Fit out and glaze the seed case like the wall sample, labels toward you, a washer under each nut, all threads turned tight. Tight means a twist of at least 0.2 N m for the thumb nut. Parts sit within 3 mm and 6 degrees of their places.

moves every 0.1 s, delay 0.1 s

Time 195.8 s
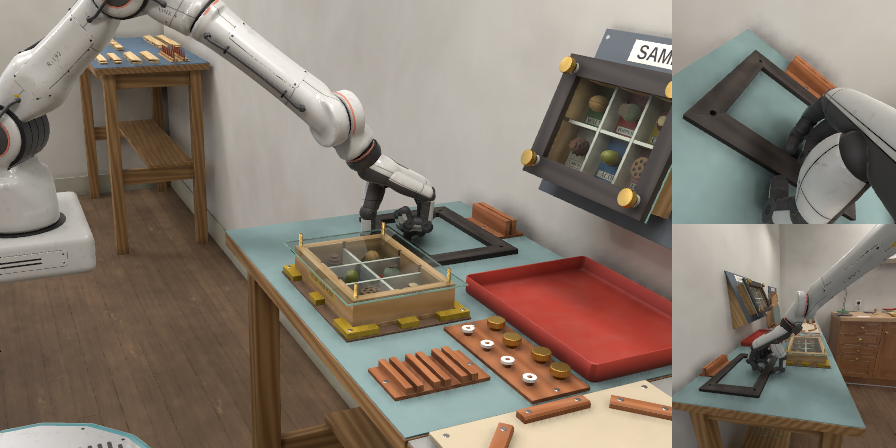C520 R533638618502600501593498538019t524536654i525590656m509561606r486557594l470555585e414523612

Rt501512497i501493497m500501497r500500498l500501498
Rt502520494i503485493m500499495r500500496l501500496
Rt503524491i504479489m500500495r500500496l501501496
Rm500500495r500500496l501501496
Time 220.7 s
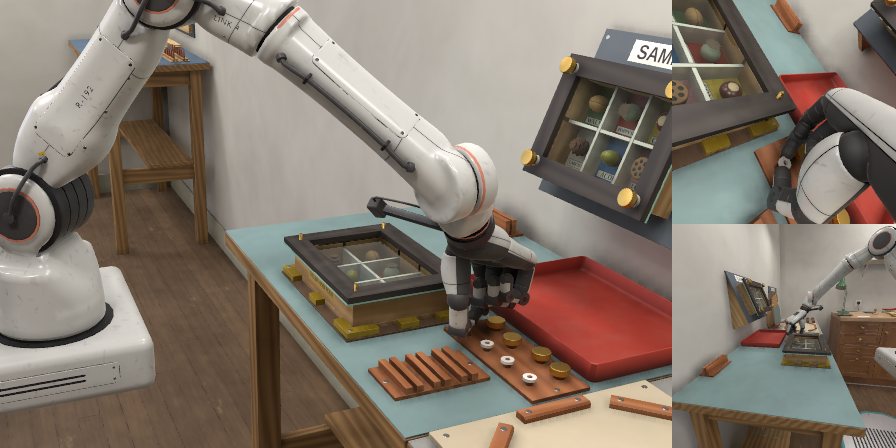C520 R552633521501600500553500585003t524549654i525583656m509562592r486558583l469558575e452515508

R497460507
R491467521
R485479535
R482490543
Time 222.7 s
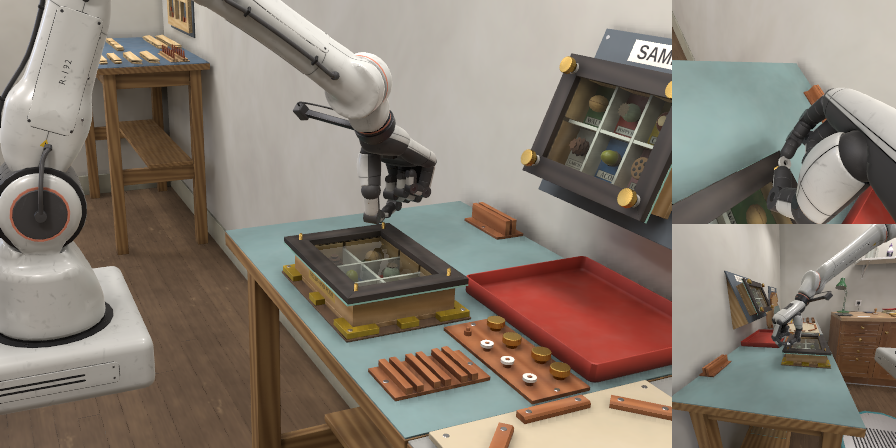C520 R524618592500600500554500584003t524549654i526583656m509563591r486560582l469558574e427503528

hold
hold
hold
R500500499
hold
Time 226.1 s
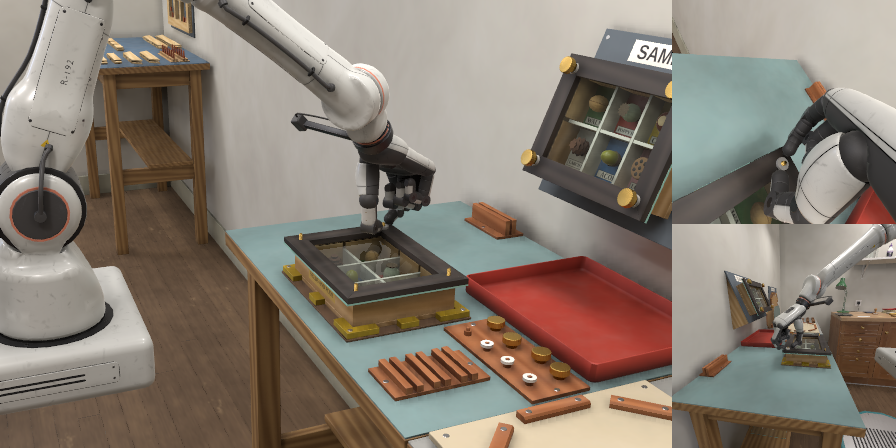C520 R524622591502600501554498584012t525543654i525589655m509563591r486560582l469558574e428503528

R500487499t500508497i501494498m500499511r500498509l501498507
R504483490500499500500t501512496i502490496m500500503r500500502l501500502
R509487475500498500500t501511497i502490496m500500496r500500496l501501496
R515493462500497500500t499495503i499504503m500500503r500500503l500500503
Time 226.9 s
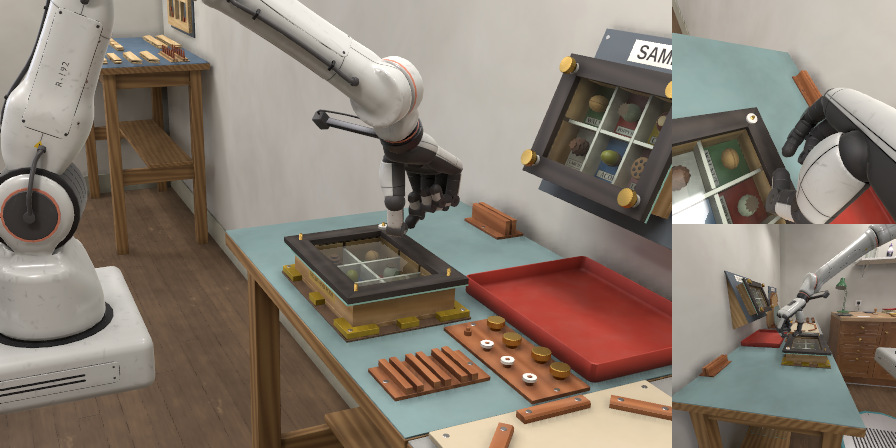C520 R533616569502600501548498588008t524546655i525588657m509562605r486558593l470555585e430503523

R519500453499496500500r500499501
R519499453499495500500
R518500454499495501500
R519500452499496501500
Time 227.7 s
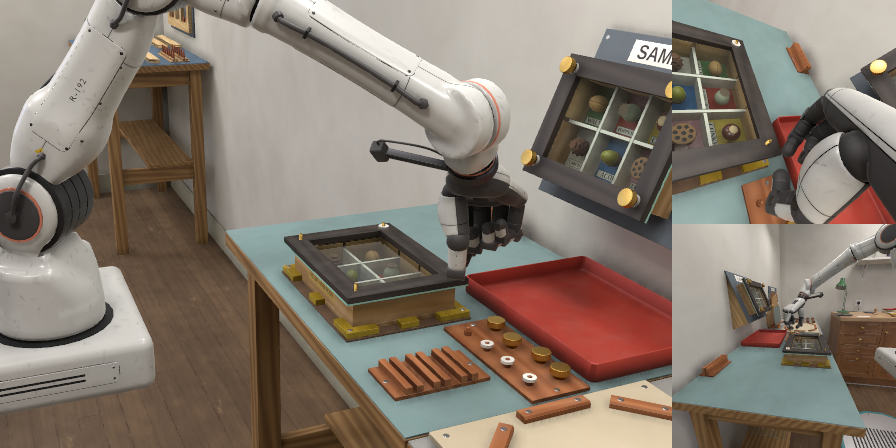C520 R550616527501600501535499594009t524545655i525588657m509562606r486557594l470555585e448511511

R518500453499495501500
R518499454499496501500
R518500454499496500500
R518500454499496500500
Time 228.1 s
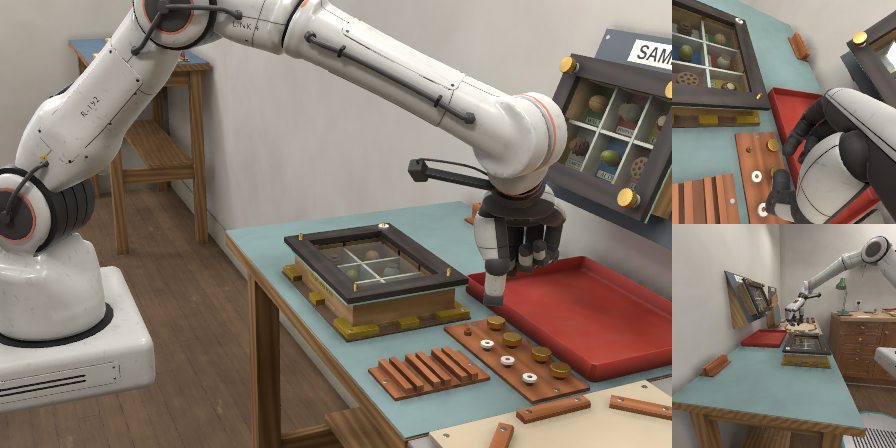C520 R558616507500600501528499596009t524545655i525588657m509562606r486557594l470555585e458520502

R518502456499496500500
R514508464499497500500
R509516475499498500500
R505523487
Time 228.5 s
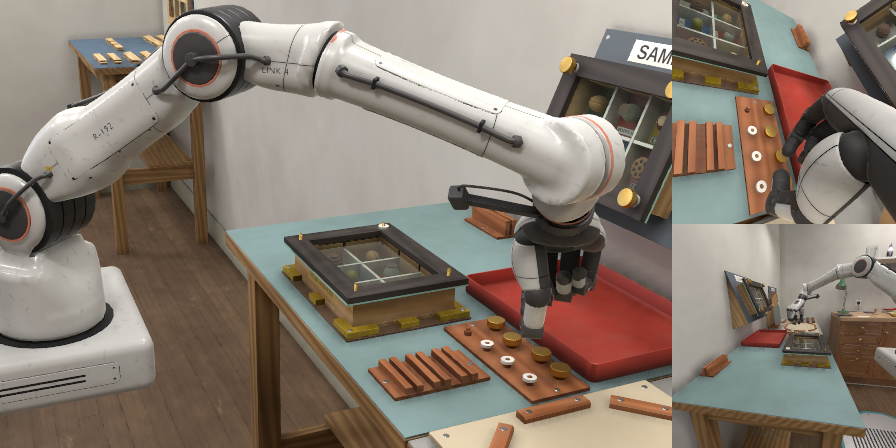C520 R565618489500600500523500597009t524545655i525588657m509562606r486557594l470555585e468533492

R502526496499499499500
R499525500
R498520501
R498512501
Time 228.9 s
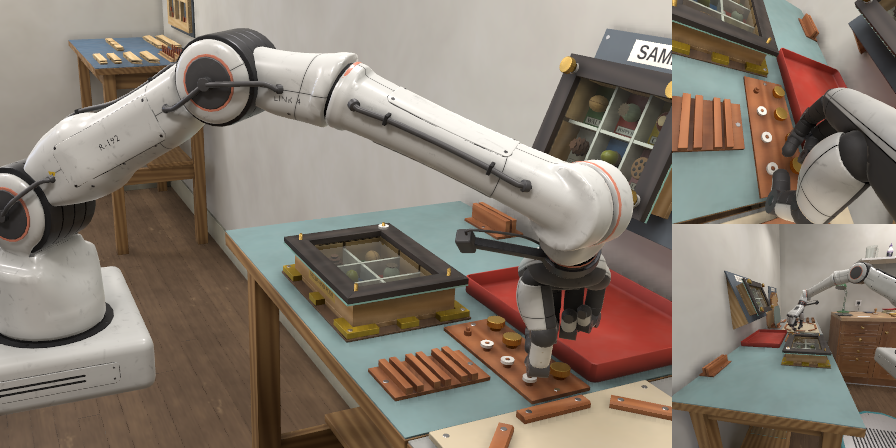C520 R566629486500600500522500598009t524545655i525588657m509562606r486557594l470555585e471540490

R499504501
hold
hold
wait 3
R498498502
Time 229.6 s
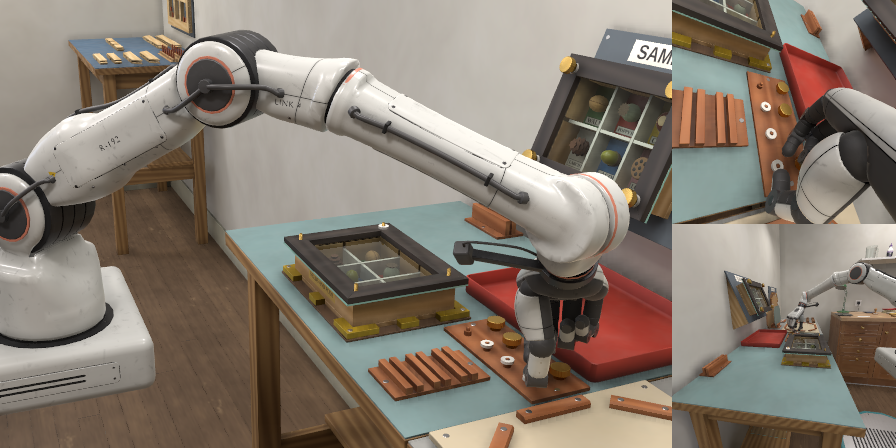C520 R566632486501600500522500598009t524545655i525588657m509562606r486557594l470555585e472540490

hold
hold
hold
R499505501
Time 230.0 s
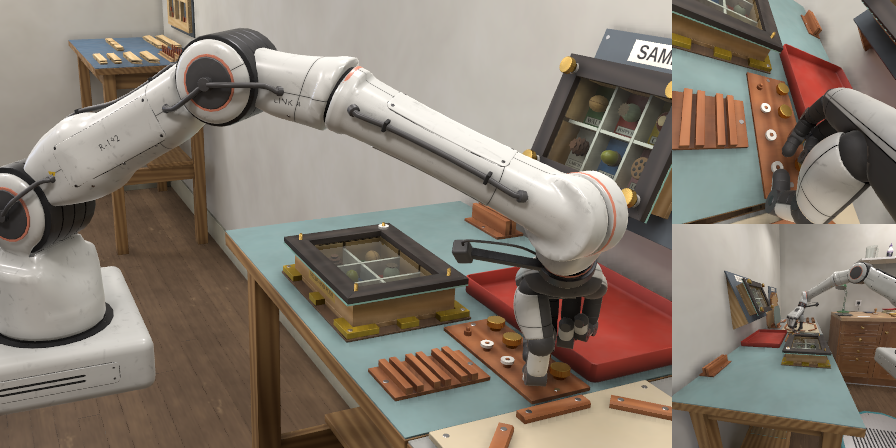C520 R566632487501600500522500598009t524545655i525588657m509562606r486557594l470555585e471540490

R499510501
R499511501
R499507500
R498503500
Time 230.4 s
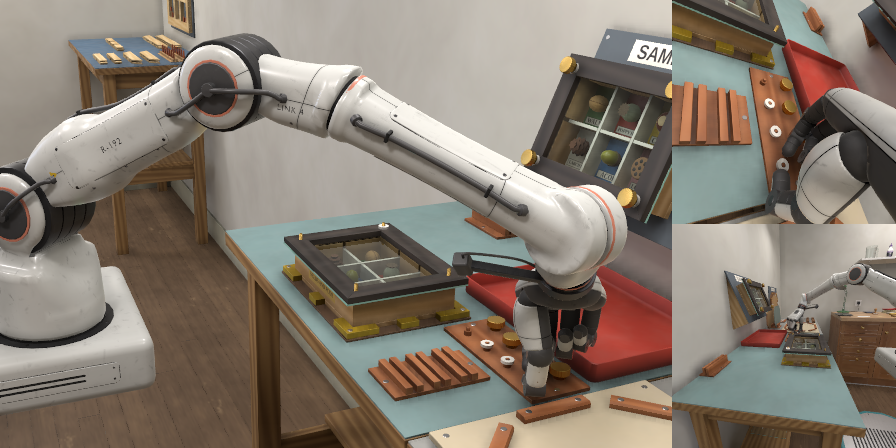C520 R566636487500600500522500598009t524545655i525588657m509562606r486557594l470555585e472541490

hold
R499500500
hold
Rt500503500i500497500
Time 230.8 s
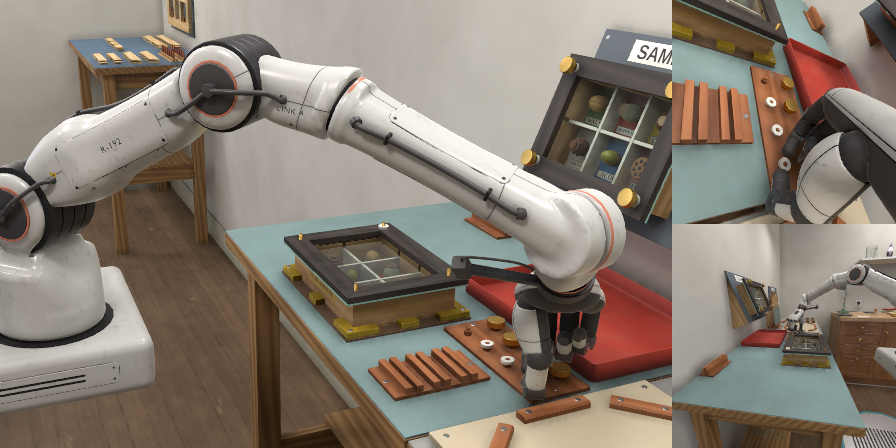C520 R566636487501600500522500598009t524545655i525588656m509562606r486557594l470555585e472541490

Rt500505500i500495500
hold
Rt501500500i500495501
Rt500499499i500500501
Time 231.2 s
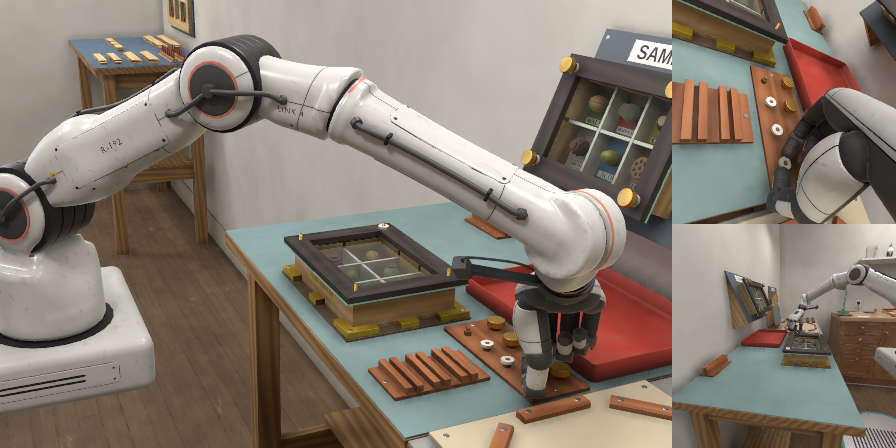C520 R566636487501600500522500598003t524548655i525584656m509562606r486557594l470555585e472541490

Rt500501498i500498499m500500498r500500499l501501499
Rt500504498m500499495r500500496l501501496
hold
Rt501504499i501497499m500500495r500500496l501500496
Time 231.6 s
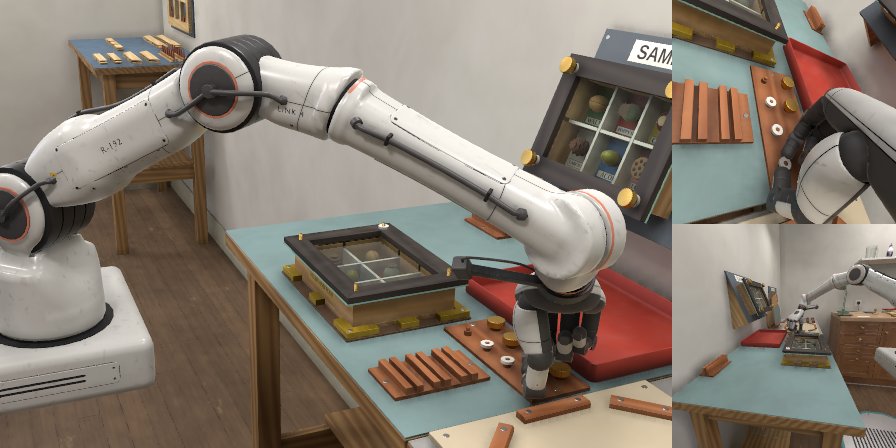C520 R566637487501600500522500598003t524548654i526583656m509562602r486557591l470556582e472541490

Rm500500495r500500496l501501496
Rr500500496
R498498500i500497499m500500496r500501496l500501497
R498494500m500500496r499501496l500501497
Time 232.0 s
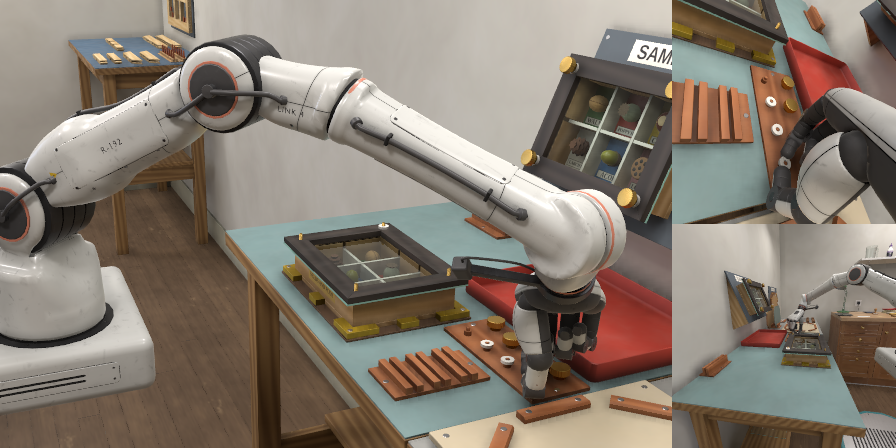C520 R566637487501600500522500598002t525549654i526583656m509561597r486557586l470557578e472541490

R499487500
R500479501m500501497r499501497l500501498
R499472502
R495464505
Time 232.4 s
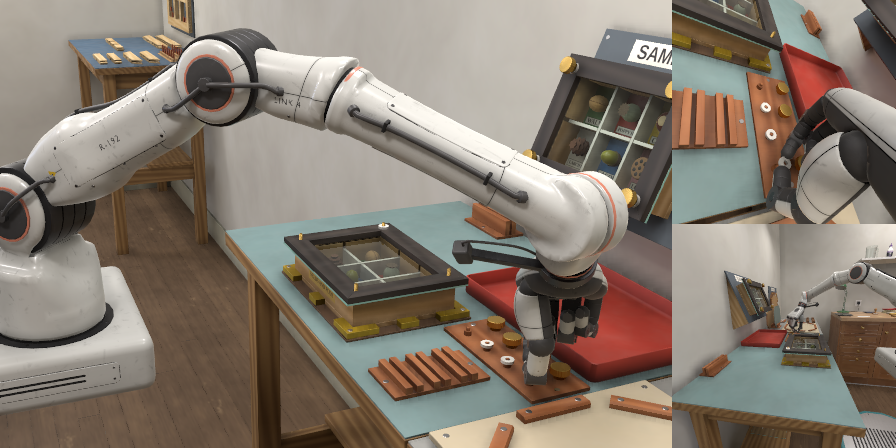C520 R566630487501600500522500598003t525549654i526583656m509562592r486558583l469558575e471540490

R489460511m500501499r500502499
R479470523
R470485534
R465495540
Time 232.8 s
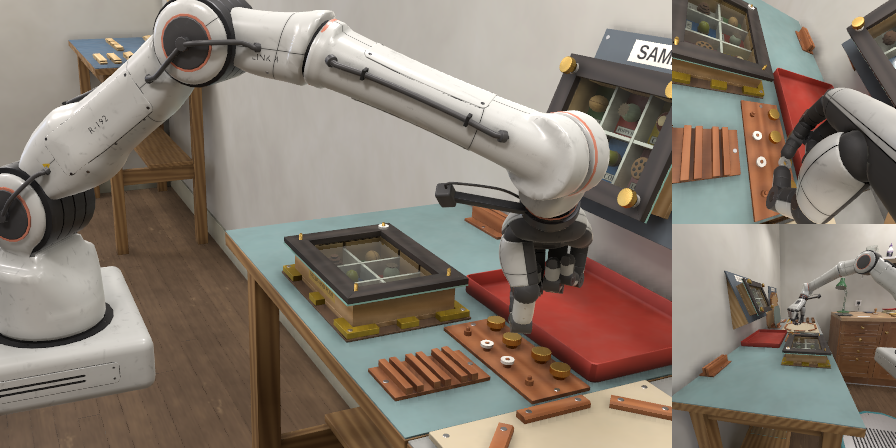C520 R560617494501600499522500598003t525549654i526583656m509563591r486560582l469558574e465529494

R465498540
R464499540501500501500
R464498540
R464498540
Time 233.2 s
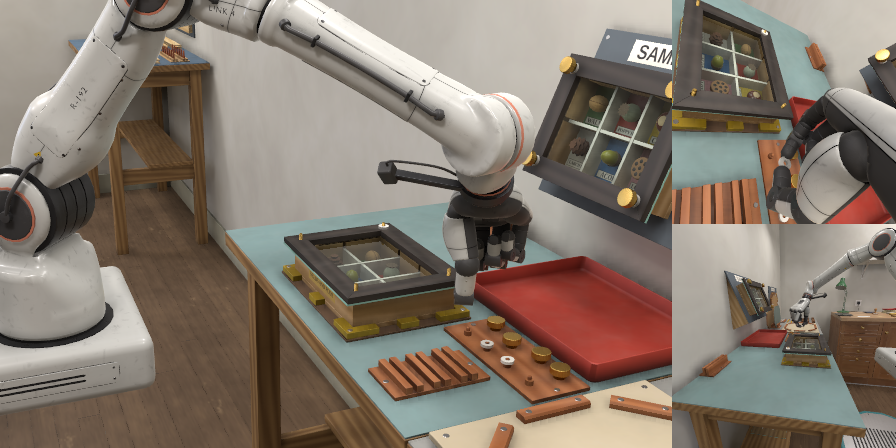C520 R545616512501600499522500598003t525549654i526583656m509563591r486560582l469558574e452515503

R465499540
R465499539
R465499539
R465499539
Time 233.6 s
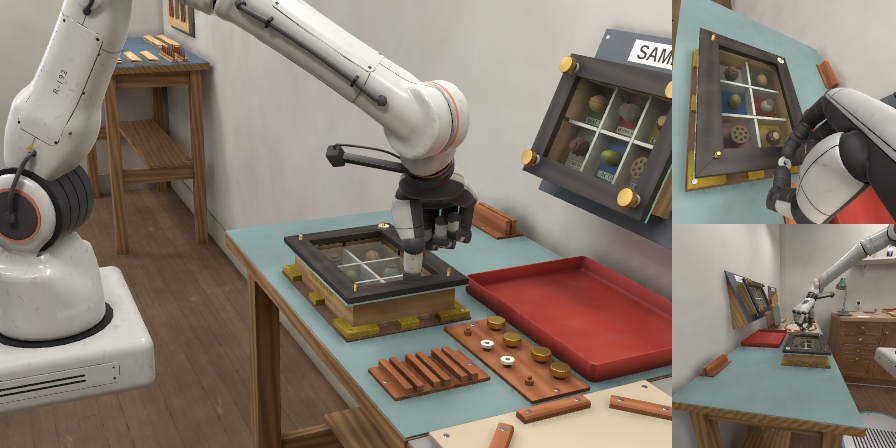C520 R530616529501600499522500598003t525549654i526583656m509563591r486560582l469558574e438506511

R465499540
R465498540
R464499540
R465499538
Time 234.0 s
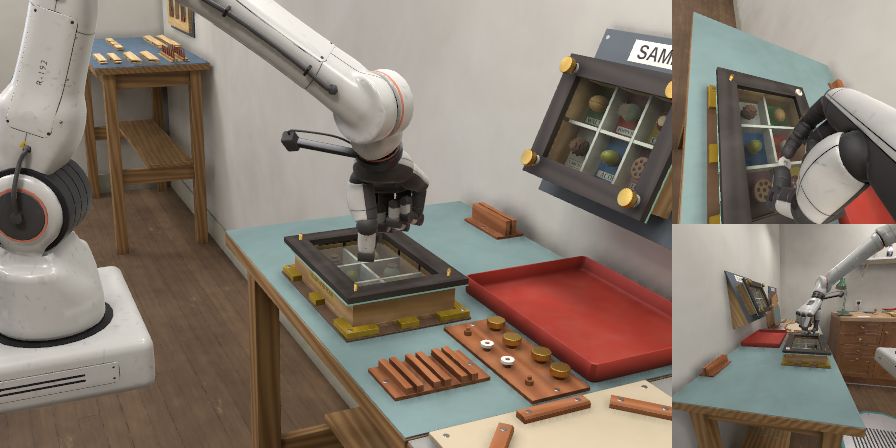C520 R514616547501600499522501598003t525549654i526583656m509563591r486560582l469558574e424501517

R466499538t500503500i501496499
R466499539
R466499539
R469499535
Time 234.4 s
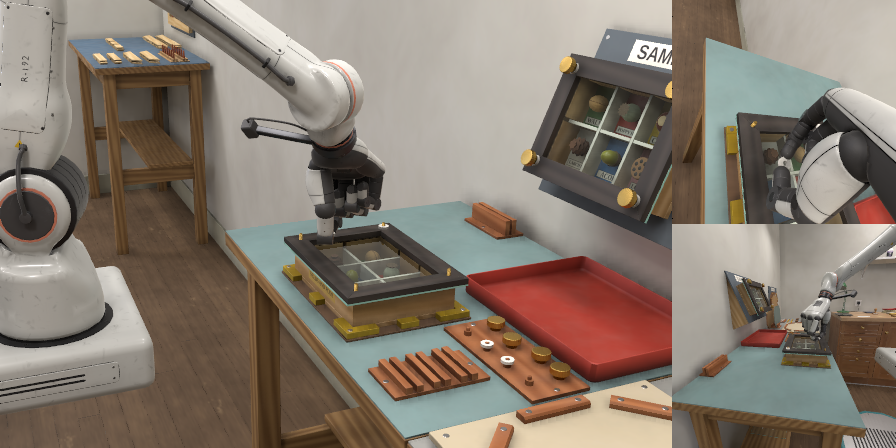C520 R499616565501600499522501598003t525548655i526582656m509563591r486560582l469558574e411499519

R473499530
R482503521
R491507510
R497505503
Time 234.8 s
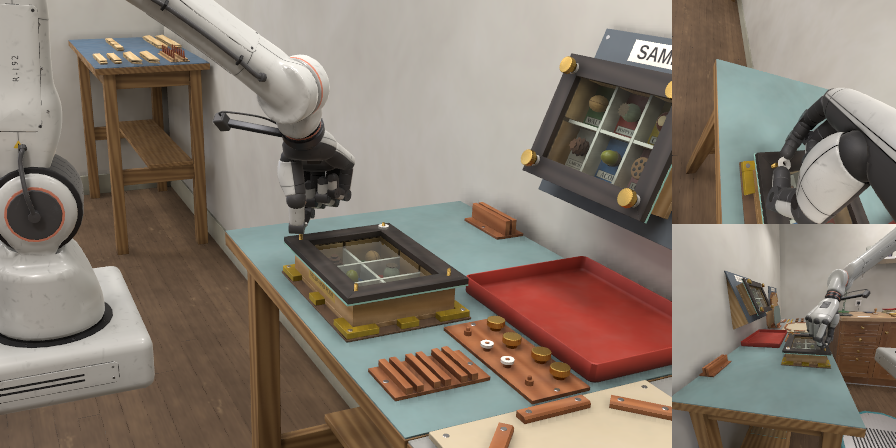C520 R489617577501600499522501598003t524548655i526582657m509563591r486560582l469558574e403498519

hold
hold
hold
hold
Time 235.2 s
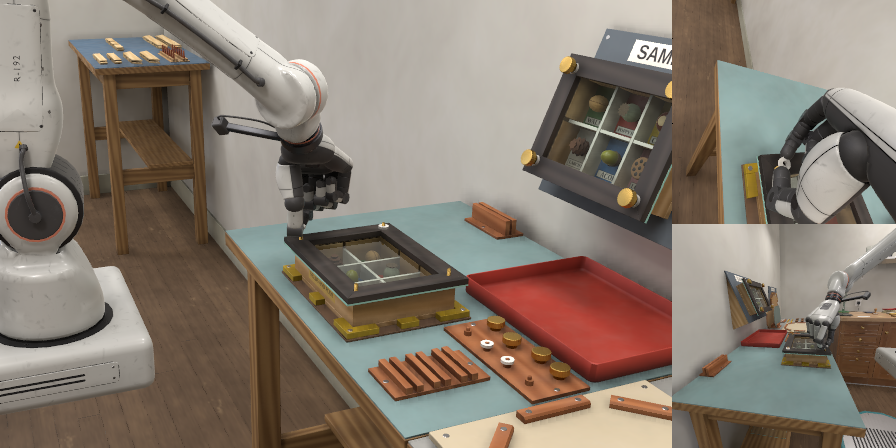C520 R489618577500600500522500598003t524548655i526582657m509563591r486560582l469558574e404498519

R501500499
hold
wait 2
R500502499
R501505499
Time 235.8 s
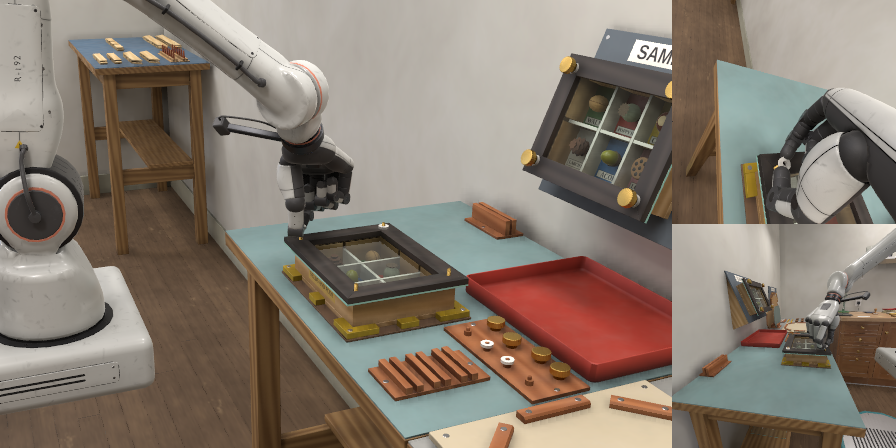C520 R489618577500600500522500598003t524548655i526582657m509563591r486560582l469558574e404498519

R501506500
R500505500500501499500
R499504500
R499503499
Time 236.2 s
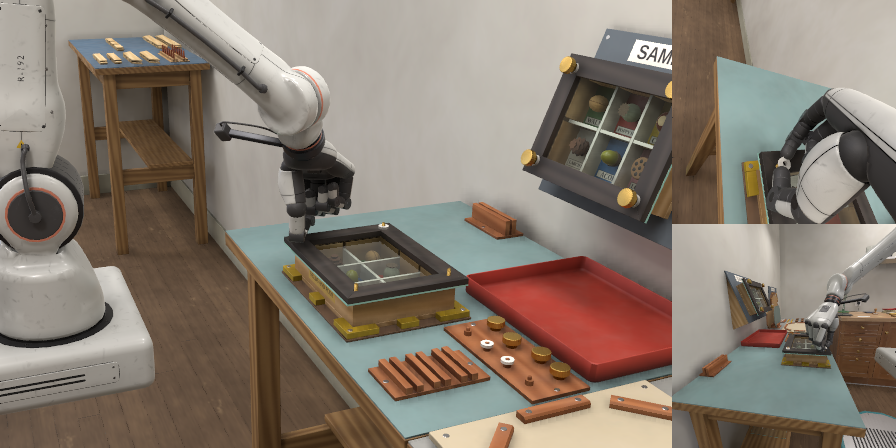C520 R489621577501600500523500597003t524548655i526582657m509563591r486560582l469558574e406498519

hold
hold
Rt500502499i500498499
Rt500501500i500499500
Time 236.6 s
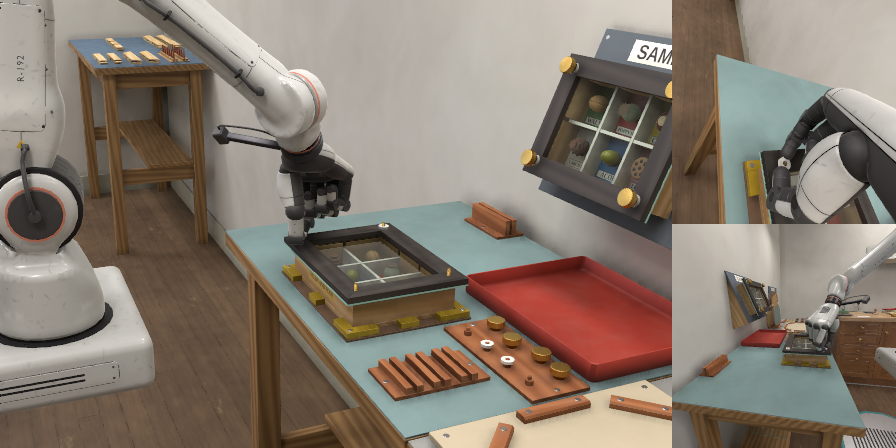C520 R489622577501600500523500597003t524548655i526582656m509563591r486560582l469558574e406498519

Rt500499500i500501500
Rt500499500
Rt500498500i500502500
Rt500497500i500503500
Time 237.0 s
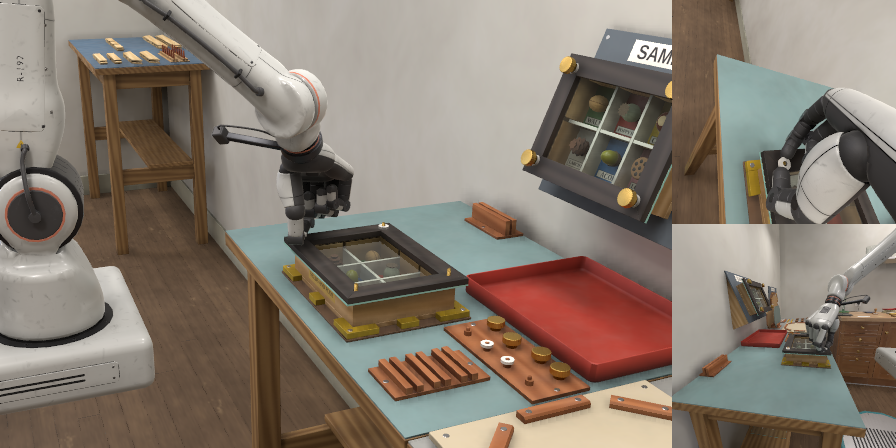C520 R489622577501600500523500597005t524547655i526583656m509563591r486560582l469558574e406498519

Rt500495500i499506500m500499502r500499502l500499502
Rt500495500i499507501m500499507r500500505l500500504
Rt500496500i498506501m500498510r500499506l500500505
Ri498504501m499500509r500499504l500500504
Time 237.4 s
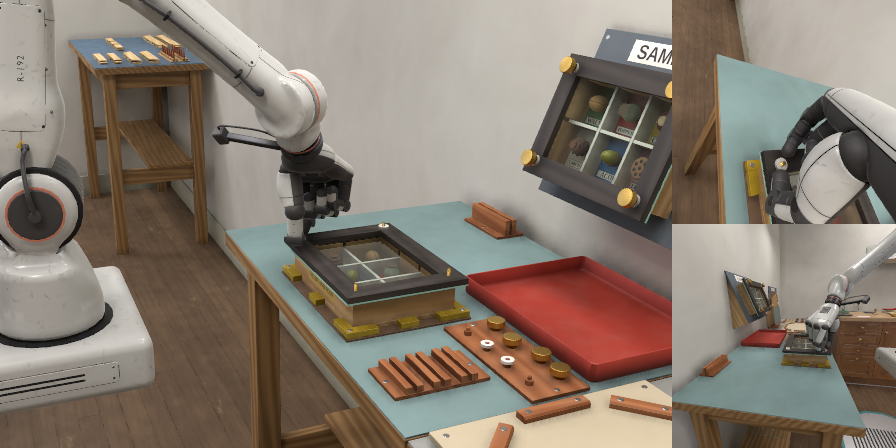C520 R489622577501600500523500597011t524543655i525588656m509562594r486559584l469558576e406498519

Rt500501500i499504501m499500507r500500503
Rm500500503r500500503l500500502
Rt500502500i499502501m500500503r500500503l500500502
Ri499501501r500500503
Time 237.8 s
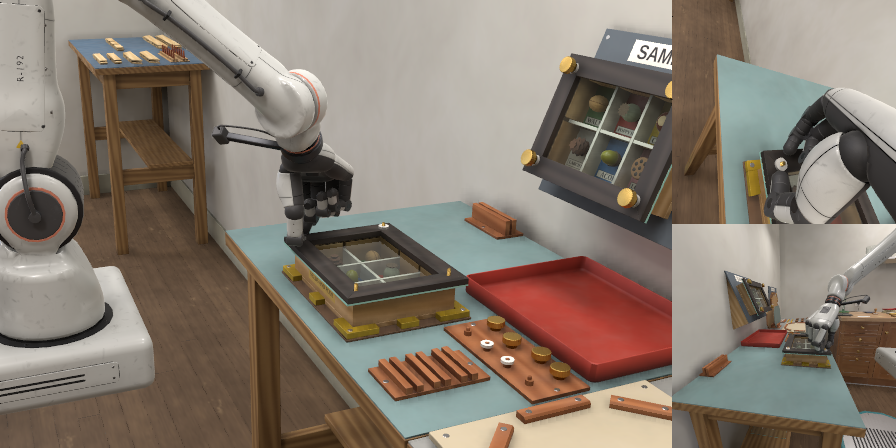C520 R489622577501600500523499597013t524542655i524592656m509562604r486559589l469558581e405498519

Ri499500501r500500503l501499501
R500499500t500502500i500499501r500499503l502498503
R501492499t500501499i500499500
R503484497t501506497i501494497m500500497r500499498l501499499
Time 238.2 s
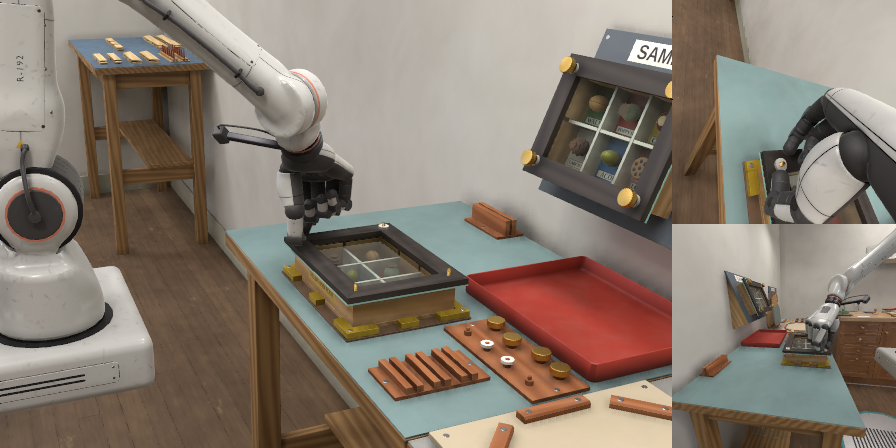C520 R489621577501600500523499597011t524544655i524591657m509562605r486558593l470556584e405498519

R514485486500499500500t501511496i502488495m500500495r500500496l500500496
R525491474t500500501i500499501m500500501r500500501l500500501
R534497467500499501500t500499501i500499501m500500502r500500501l500500502
R537499464500498501500t499493503i499505503m500500503r500500503
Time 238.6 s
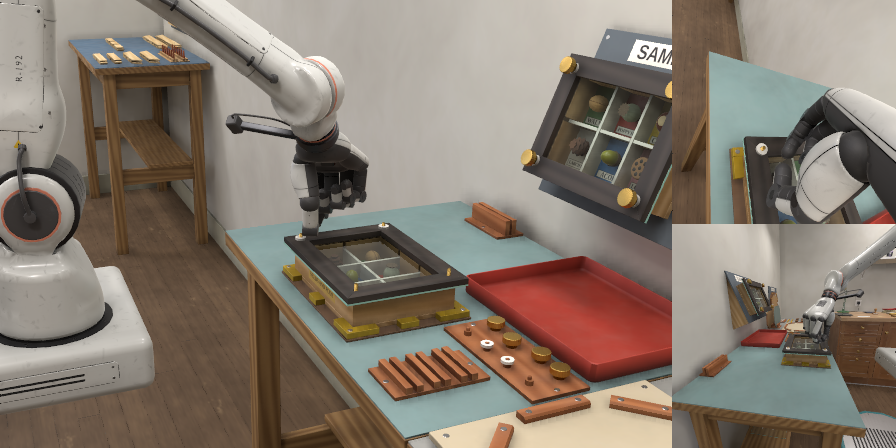C520 R497616569501600501522499598002t525550653i525585655m509561603r486557592l470556583e406498519

R537500462m500501502l500500501
R537500462499499500500
R537501463499499500500
R537501463499498500500
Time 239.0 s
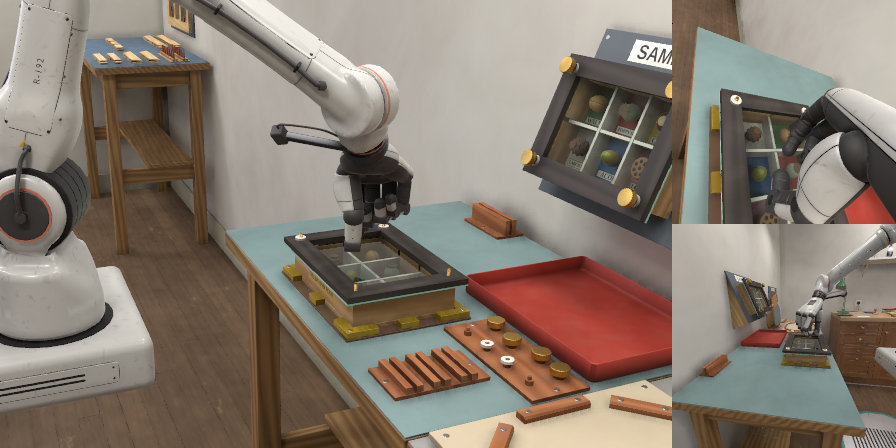C520 R513616553500600501519499598009t524545655i525589657m509562605r486557594l470556585e421500518

R537500463
R537500463499499499500
R537500463499499499500
R537500463499499500500
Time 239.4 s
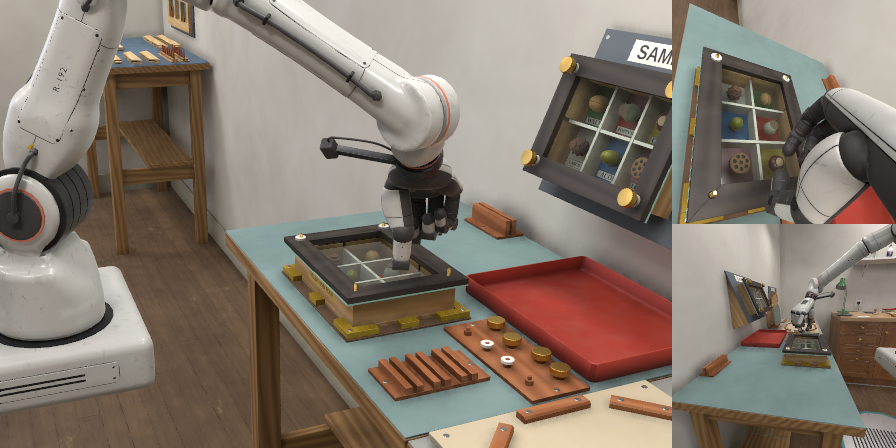C520 R530616536500600501517499599010t524545655i525589657m509562605r486557594l470556585e436505514

R536500464499498500500
R535500464
R535500465499499499500
R534502467
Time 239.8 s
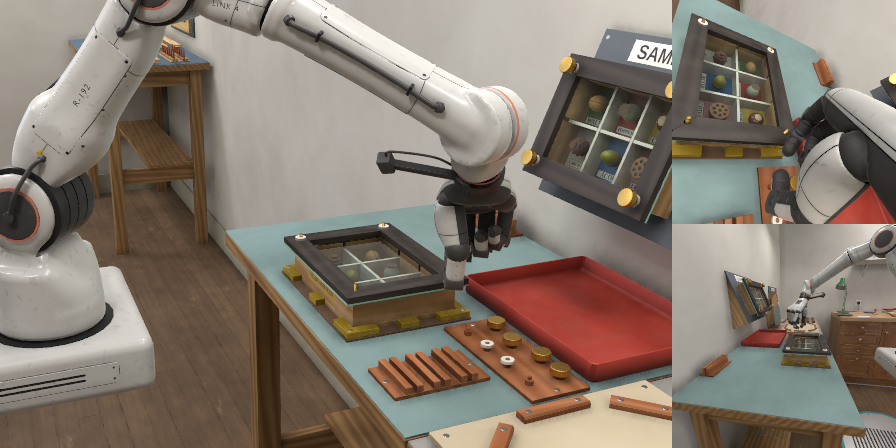C520 R546616520500600501515499599010t524545655i525589657m509562605r486557594l470556585e451514507

R525511475499499499500
R516520483
R507526492
R501527498
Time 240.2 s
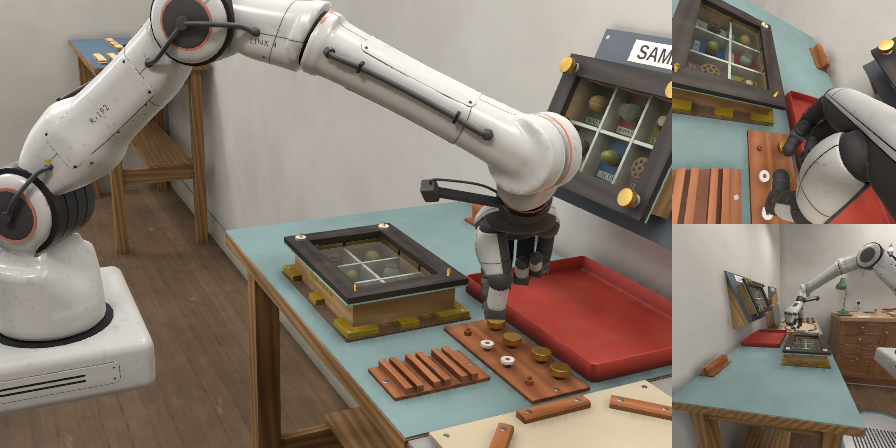C520 R557622510500600501513500599010t524545655i525589657m509562605r486557594l470556585e463525501

R499523501
R499517502
R498508501
hold
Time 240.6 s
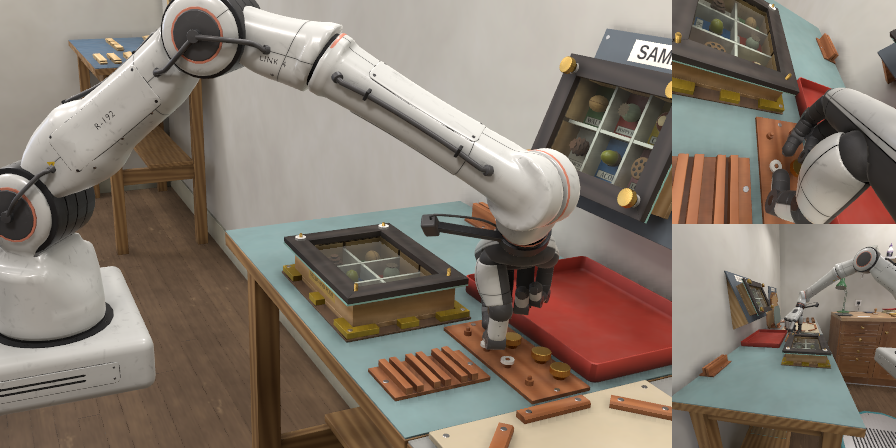C520 R557632509500600500513500599010t524545655i525589657m509562605r486557594l470556585e466528500

hold
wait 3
R499499501
R498499501
R498498501
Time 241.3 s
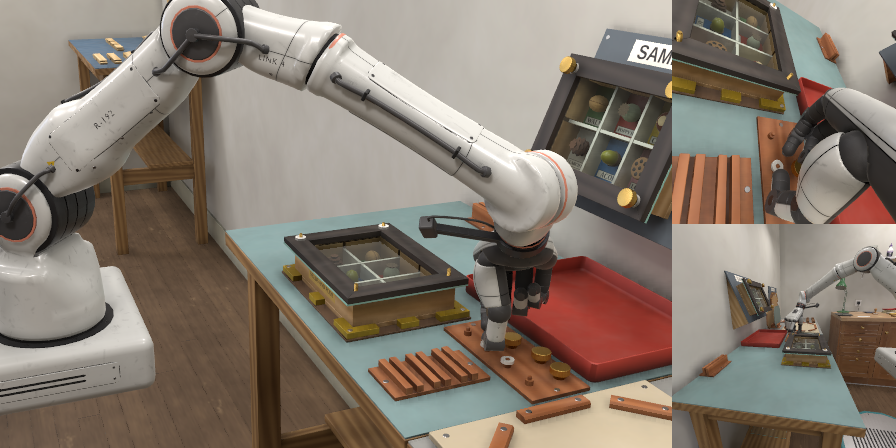C520 R557632510500600500513500599010t524545655i525589657m509562605r486557594l470556585e465528500

hold
hold
hold
R499505500
R499510501
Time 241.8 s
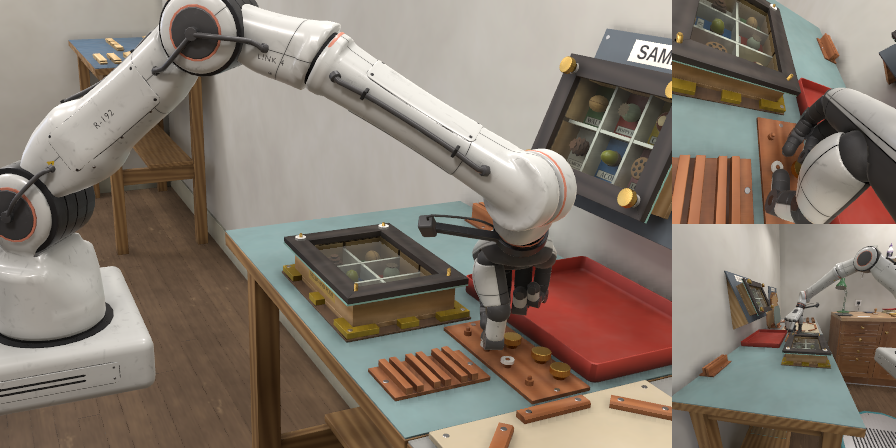C520 R557632510501600500513500599010t524545655i525589657m509562605r486557594l470556585e465527501

R499511501
R499509500
hold
hold
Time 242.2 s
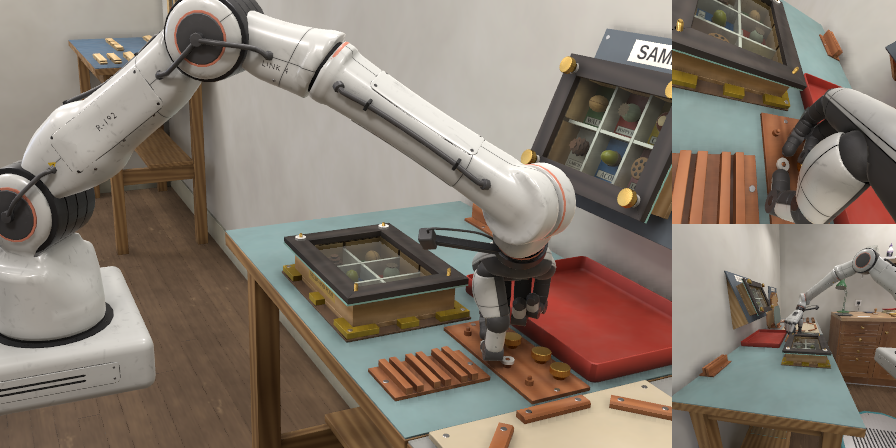C520 R557636510500600500513500599010t524545655i525589657m509562605r486557594l470556585e467529500

R498500500500499500500
hold
R499500500500500500500
Rt500505499i500497500
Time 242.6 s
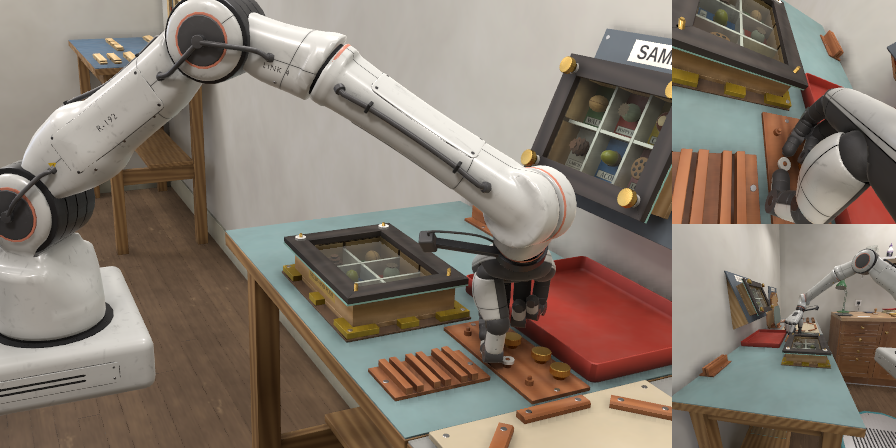C520 R557637510500600500513500599009t524545655i525588656m509562605r486557594l470556585e467529500

Rt500507499i500495500
Rt500506500
Rt500499500i500495500
Ri500499501
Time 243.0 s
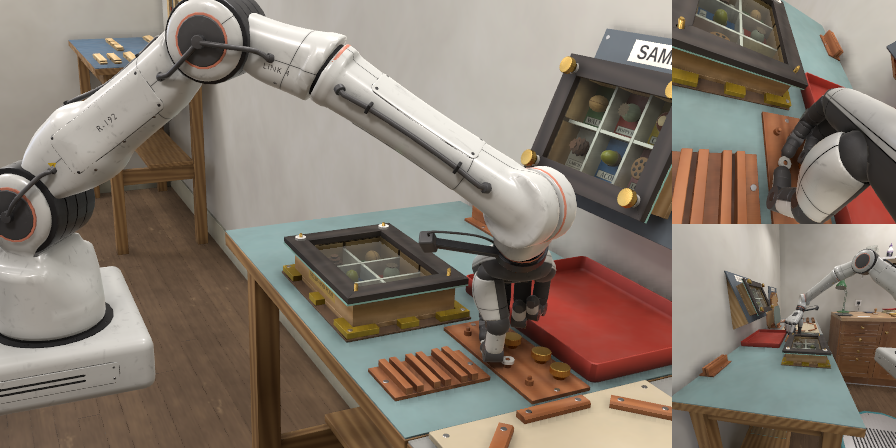C520 R557637510500600500513500599003t524549655i525585656m509562605r486557594l470556585e467530500

Rt500500499i500499500m500500499r500500499l501500499
Rt501504498i501498499m500499495r500500496l501500496
hold
Rt500504499i500497499m500500495r500500496l501500496
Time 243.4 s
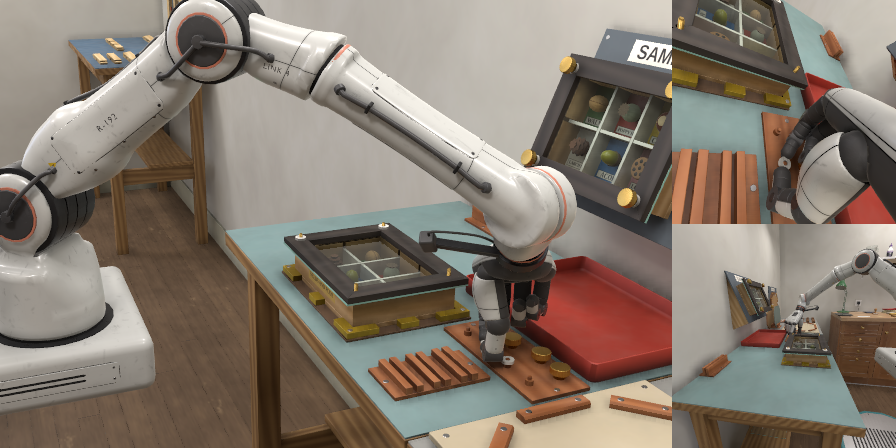C520 R557637510500600500513500599003t524549654i526583656m509562603r486557592l470556582e467530500

Rm500500495r500500496l501501496
Rr499500496
Rm500500496r499500496l500501497
R499495500t501503499m500500496r500501496l500501497
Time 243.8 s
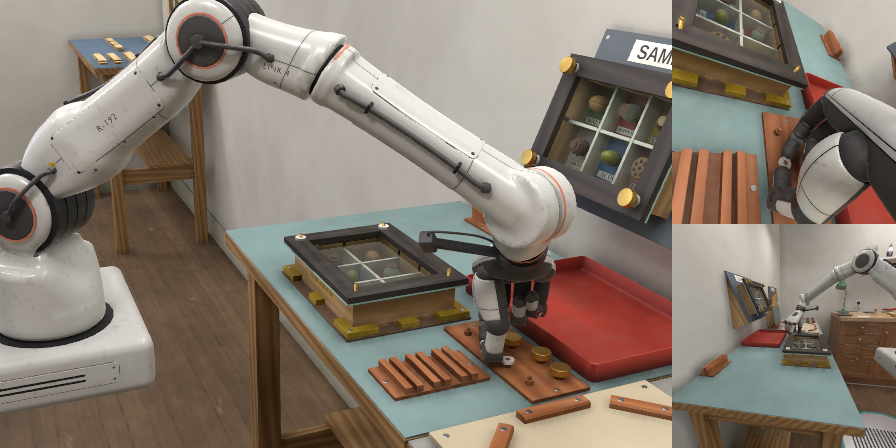C520 R557637510500600500513500599002t524549654i526583656m509561597r486557587l470557578e467530500

R499489500
R499481500t501504499i501497499m500501497r500501497l500501498
R499475501
R498466503m500502498r499502498l500501499
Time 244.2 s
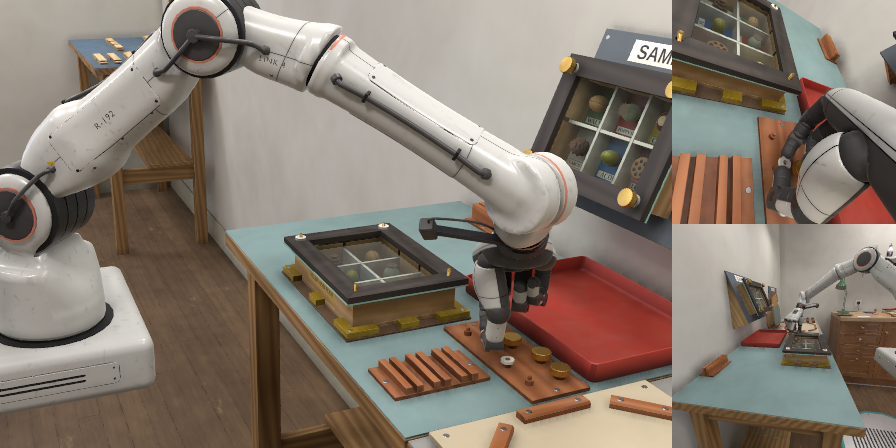C520 R557631510500600500513500599002t525549654i526583656m509562593r486558583l470558575e466528500

R497461508
R492467522
R487481537
R484492544
